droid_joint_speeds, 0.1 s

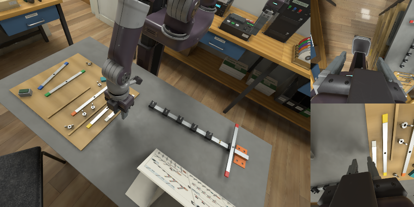R joints 89 32 38 86 3 24 -3, 74 -578 67, 2 0 -100, -100 -2 -2, 31. L joints -29 10 0 115 0 55 29, 349 25 322, 0 0 -100, 0 -100 0, 94. Torso joints 802. Base. Camera 290 -800 593, -20 54 -81, 82 55 16

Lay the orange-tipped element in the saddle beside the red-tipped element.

[0.52, 0.25, -0.17, -0.31, -0.11, 0.24, -0.34, 0.67, 0.00, 0.00, 0.00, 0.00, 0.00, 0.00, 0.00, 0.00, 0.000, 0.000, 0.000, 0.00]
